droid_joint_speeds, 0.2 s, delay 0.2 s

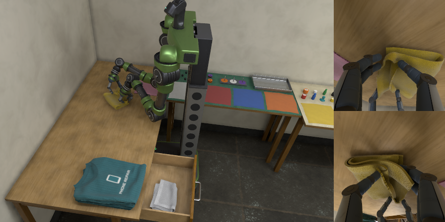R joints 20 6 101 47 -91 134, 506 -253 796, -9 29 -95, -77 -63 -12, 37, tips 0 -28 146, 12 26 146, -12 26 147. L joints -54 8 102 -33 -97 -88, 399 -146 799, 6 -30 -95, 77 62 -15, 35, tips 0 27 146, 12 -25 147, -12 -25 147. Torso joints 563. Base. Camera 54 1484 2113, 1 -76 -65, -100 -5 5

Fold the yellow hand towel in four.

[-0.05, 0.05, -0.01, -0.16, -0.14, 0.06, 0.58, 0.000, -0.015, 0.000, 0.000, 0.019, 0.000, 0.000, 0.013, 0.000, 0.02, -0.02, 0.05, 0.11, 0.01, 0.00, 0.60, 0.000, 0.023, 0.000, 0.000, -0.015, 0.000, 0.000, -0.015, 0.000, 0.000, 0.000, 0.000, 0.00]
